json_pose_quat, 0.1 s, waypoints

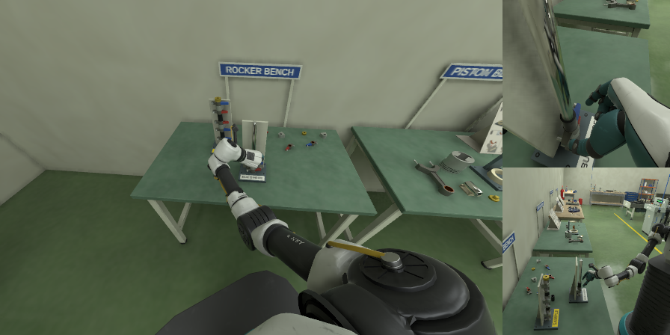R 620 -324 137, 51 -25 -82, -49 -87 -5, 40, tips 15 9 125, 15 86 126, 6 43 74, -10 41 63, -22 39 59. Base. Head -26 44. Camera 87 -39 702, 62 -32 -72, -44 -90 2
{"arm": {"position": [0.620, -0.324, 0.137], "rotation": [0.056, 0.921, -0.251, 0.294], "gripper": 0.040, "thumb": [0.015, 0.009, 0.125], "index": [0.015, 0.086, 0.126], "middle": [0.006, 0.043, 0.074], "ring": [-0.010, 0.041, 0.063], "little": [-0.022, 0.039, 0.059]}, "base": [0.000, 0.000, 0.000], "head": [-0.459, 0.762]}

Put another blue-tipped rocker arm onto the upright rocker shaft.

{"arm": {"position": [0.590, -0.365, 0.150], "rotation": [-0.001, 0.947, -0.131, 0.294], "gripper": 0.071, "thumb": [0.015, -0.012, 0.123], "index": [0.015, 0.106, 0.124], "middle": [0.006, 0.044, 0.073], "ring": [-0.010, 0.041, 0.065], "little": [-0.021, 0.039, 0.059]}, "head": [-0.457, 0.762]}
